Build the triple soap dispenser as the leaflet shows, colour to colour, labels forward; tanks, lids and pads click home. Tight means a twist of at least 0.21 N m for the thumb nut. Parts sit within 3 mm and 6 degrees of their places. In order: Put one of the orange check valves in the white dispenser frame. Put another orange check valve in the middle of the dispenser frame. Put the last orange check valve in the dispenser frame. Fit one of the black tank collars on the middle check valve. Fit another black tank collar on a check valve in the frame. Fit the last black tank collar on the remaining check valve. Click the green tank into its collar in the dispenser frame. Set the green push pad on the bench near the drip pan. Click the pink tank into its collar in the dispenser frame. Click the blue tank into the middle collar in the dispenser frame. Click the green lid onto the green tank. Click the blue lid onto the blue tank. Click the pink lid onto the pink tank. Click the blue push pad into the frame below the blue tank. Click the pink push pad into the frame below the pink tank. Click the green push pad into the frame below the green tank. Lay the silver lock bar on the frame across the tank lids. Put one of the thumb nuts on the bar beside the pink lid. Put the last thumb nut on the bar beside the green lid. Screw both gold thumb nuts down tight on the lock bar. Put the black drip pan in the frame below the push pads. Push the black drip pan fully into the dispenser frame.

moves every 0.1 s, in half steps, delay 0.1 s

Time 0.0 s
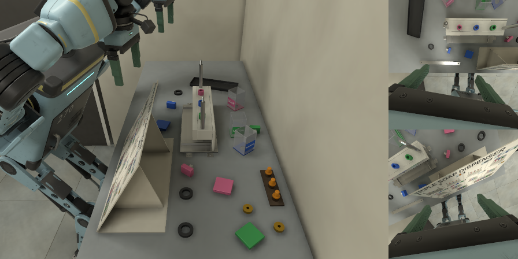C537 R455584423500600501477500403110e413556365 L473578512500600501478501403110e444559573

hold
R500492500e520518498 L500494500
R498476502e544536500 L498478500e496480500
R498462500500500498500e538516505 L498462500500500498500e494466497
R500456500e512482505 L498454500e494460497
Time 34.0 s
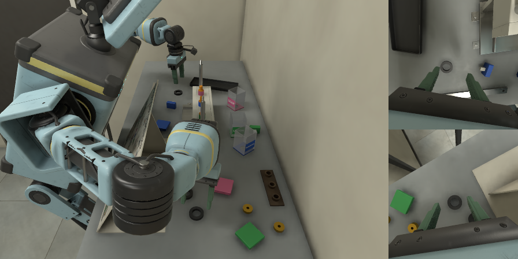C537 R501660370491594467403500526064e480585320 L481653549505600497466499406064e410598586

L493544523502488507500
L496522511503494503500
L499506502502498501500
hold
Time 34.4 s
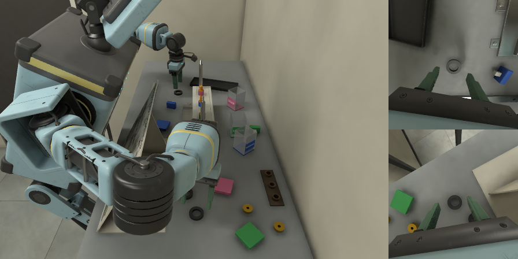C537 R501660370491594467403500526064e480585320 L479661554500600500473500404064e409597586

hold
R500516500
R500532500
R500538500e503512503 Le498512499
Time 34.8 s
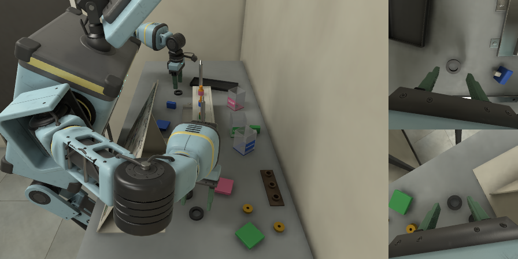C537 R501662370491594467403500526064e480586320 L479661553500600500473500404064e409597586

R500538500
R501532503
R500526500
R500514500
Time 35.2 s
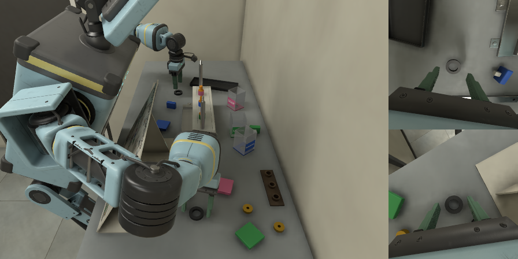C537 R501670370491594467403500526064e482589321 L479661553500600500473500404064e409599586

hold
hold
R500500500500500500469
hold
hold
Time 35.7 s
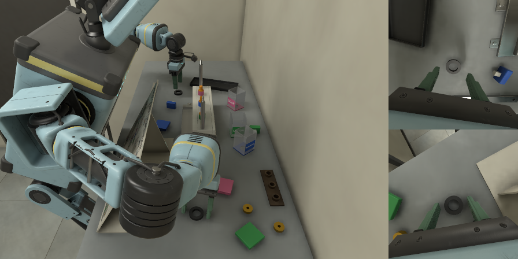C537 R501671370491594467403500526064e482590322 L479661553500600500473500404064e409599586

hold
hold
hold
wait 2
R500480500500492500500
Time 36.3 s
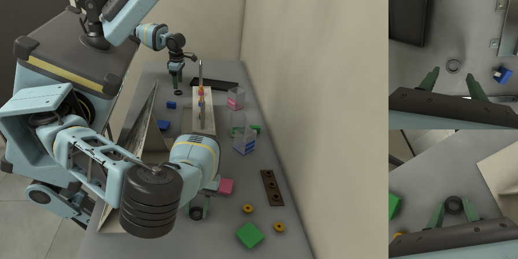C537 R501671370491594467403500526042e482590322 L479661553500600500473500404064e409599586

R502456501500482500500
R508430509500466500500
R514410521500452500500
R520404536500444500500e503442518
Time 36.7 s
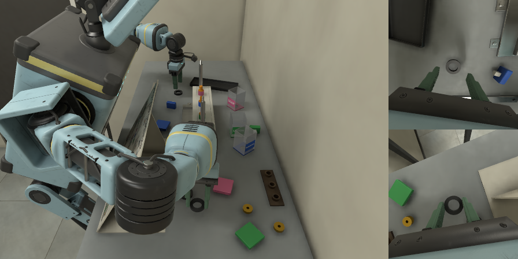C537 R502660372498594466400500507042e481586321 L479661553500600500473500404064e409599586

R525408546498440499500
R530414556498440499500
R533420565500440500500
R535428572499440502500
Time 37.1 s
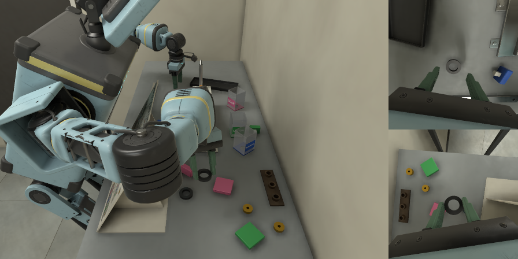C537 R508639383513594468408500462042e482574326 L479661553500600500473500404064e409599586

R537432579500440500500e519458552
R536438583500440500500 L499500502
R535440587500440500500
R531448592500440500500 L500500500
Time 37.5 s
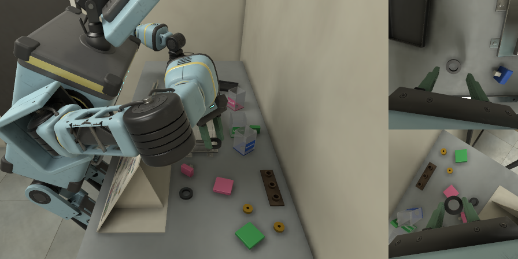C537 R516625401525594477434499425042e486565337 L479661554500600500473500404064e409599585

R527452597501440498500
R519460603501440498500e518484561
R510468606502440501500e518488562
R501478608500438500500e518496562
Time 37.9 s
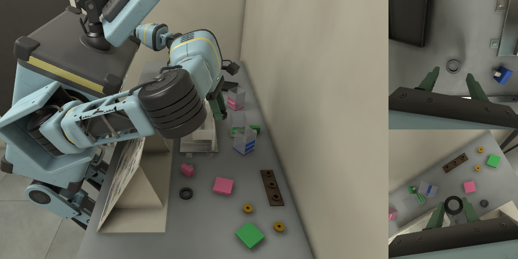C537 R521615423533594491475500403042e491562350 L479661553500600500473500404064e409599585

R494490609500438500500e519504565
R485500611503440499500e518510562
R479508609503440499500
R472516606500440500500
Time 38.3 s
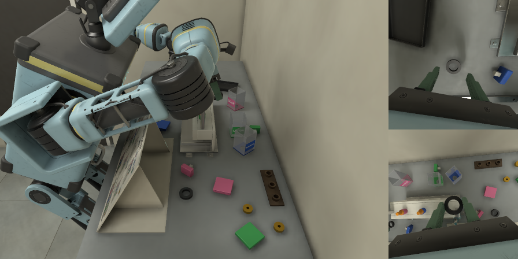C537 R519613447533594507521500402042e495562365 L479661553500600500473500404064e409599586

R468522605500440500500
R469532603500440500500
R469542597500440500500
R472554581503442499500
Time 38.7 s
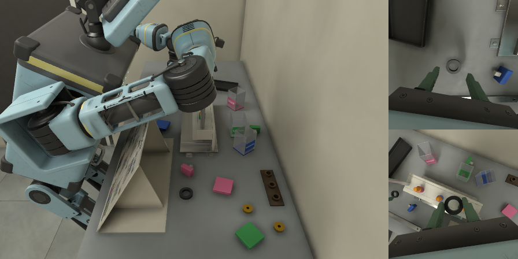C537 R514618468528594519558500419042e498568380 L479661553500600500473500404064e409599586

R479562565503448499500
R488558538500462500500
R493548515500478500500
R497538501500490500500
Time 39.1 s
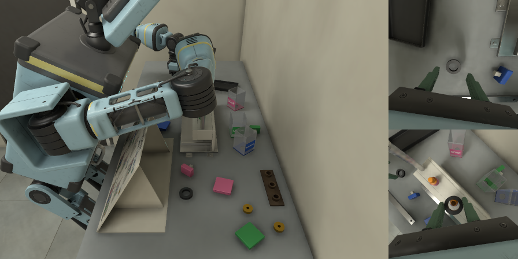C537 R509631483518594529585500448042e500578390 L479661553500600500473500404064e409599585

R501532498
R500518500
hold
hold
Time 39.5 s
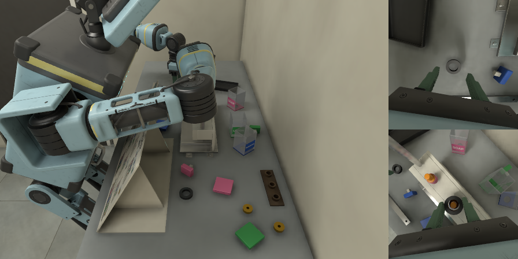C537 R509637483517594530587500450042e501582390 L479661553500600500473500404064e409599585

hold
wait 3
R500504500500500494500e497486501
R498508499502500488500e497486501
R496508499501500485500
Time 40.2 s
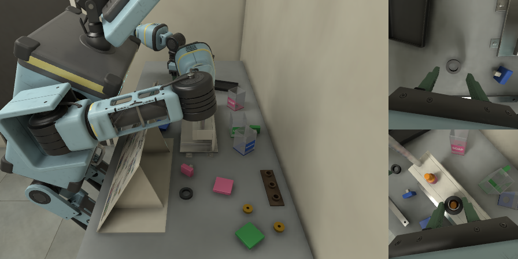C537 R508637483520593530587497450042e501581390 L479661553500600500473500404064e409599585

R496506499501500485500
R497506501
R500508500
R504506499
